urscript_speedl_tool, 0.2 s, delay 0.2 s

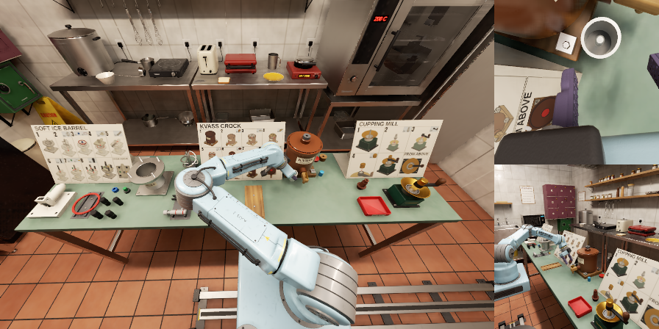R 191 624 518, 49 82 29, 51 0 -86, 62. Base. Head 0 49. Camera 721, 0 75 66, 100 0 0

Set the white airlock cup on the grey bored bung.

speedl(in_tool([0.021, 0.018, 0.034, 0.00, 0.00, 0.00]), a=5)
rq_move(80)
set_base([0.000, 0.000, 0.00])
set_head([0.00, 0.00])
